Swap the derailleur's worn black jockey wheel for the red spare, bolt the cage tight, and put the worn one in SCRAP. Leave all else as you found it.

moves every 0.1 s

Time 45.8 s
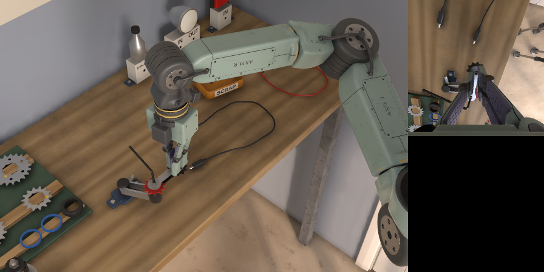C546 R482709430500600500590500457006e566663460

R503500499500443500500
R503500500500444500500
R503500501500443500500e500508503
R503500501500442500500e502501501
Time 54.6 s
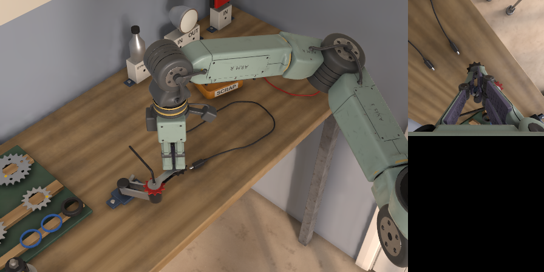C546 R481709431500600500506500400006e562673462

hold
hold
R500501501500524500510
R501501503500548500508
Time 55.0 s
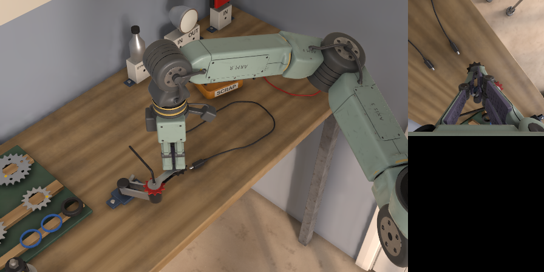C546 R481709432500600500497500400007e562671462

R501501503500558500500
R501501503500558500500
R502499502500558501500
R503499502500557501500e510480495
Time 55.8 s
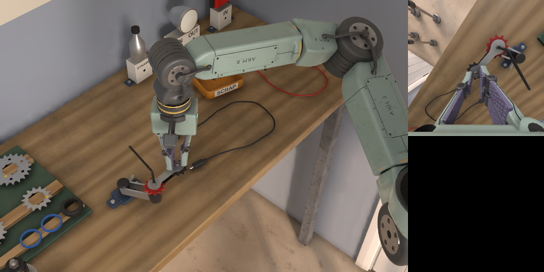C546 R483709433500600500402500519015e568661460

R503500499500557500500e503501501
R502500498500556500500e502500500
R502500497500558500500e500503501
R502500497500558500500e501500500
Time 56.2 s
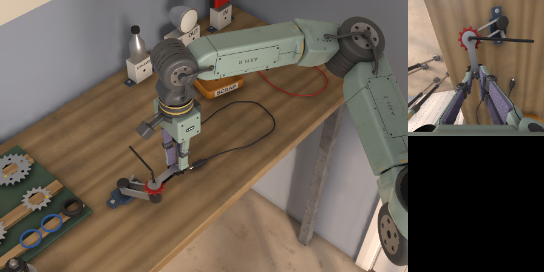C546 R484709432500600500450500587015e569662460

R501500497500558500500e499500500
R500500497500558500500e499498499
R499500497500557500500e498503501
R499500497500557500500e498499499
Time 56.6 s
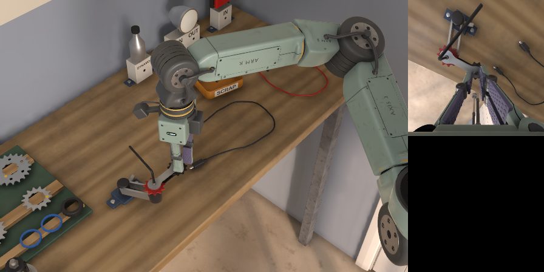C546 R484709431500600500534500594015e568662460

R498500498500557500500e497500499
R498500498500557500500e498497498
R497500498500557500500e496502500
R497500499500557500500e497499499
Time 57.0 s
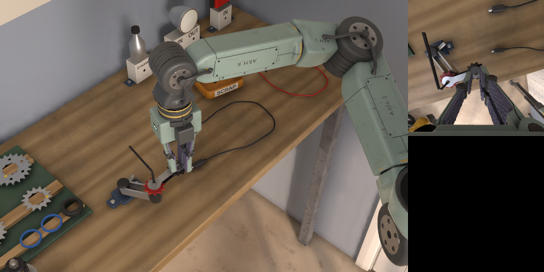C546 R483709430500600500589500545015e567661460

R497501500500557500500e497501500
R497500500500557500500e498499499
R497500501500558500500
R497500502500554500486e501489495
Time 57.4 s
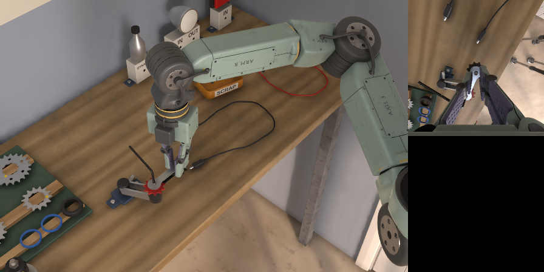C546 R482709430500600500592500462015e567659459

R499499501500534500500
R499500500500512500500e499501500
R500500500
hold
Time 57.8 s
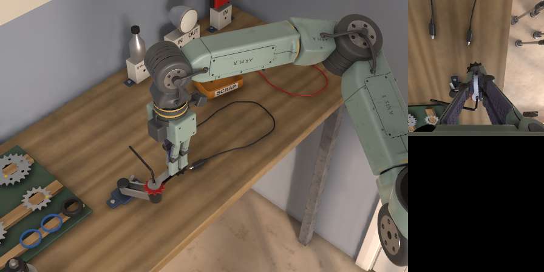C546 R481709430500600500569500428008e567659458

hold
R500500500500496500500
R501500499500476500500
R502500499500454500500
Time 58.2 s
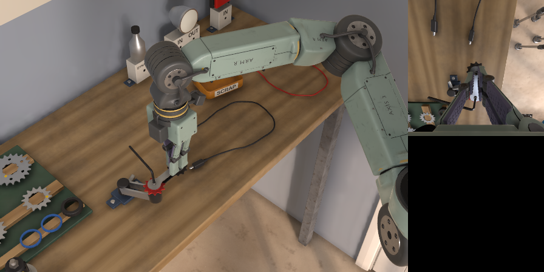C546 R482709430500600500574500433007e567660459

R503500499500444500500
R503500499500443500500
R503500500500443500500e495521507
R503500501500443500500
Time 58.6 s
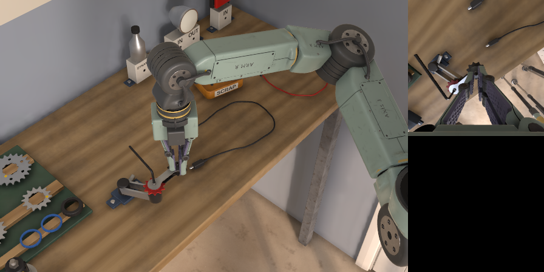C546 R483709430500600500600500509007e565668462

R503500502500443500500e501505502
R502500502500442500500
R502500503500443500500e503498500
R501500503500444500500e503497500
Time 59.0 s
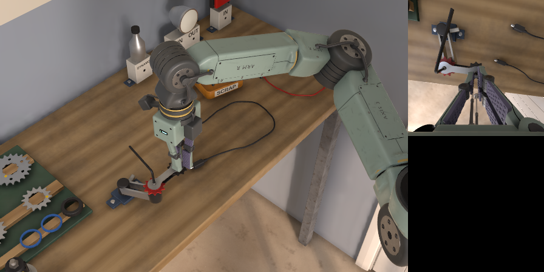C546 R484709431500600500548500588007e566670463

R501500503500444500500e502499500
R500500503500443500500e502499500
R499500503500442500500
R499500503500443500500e500499500
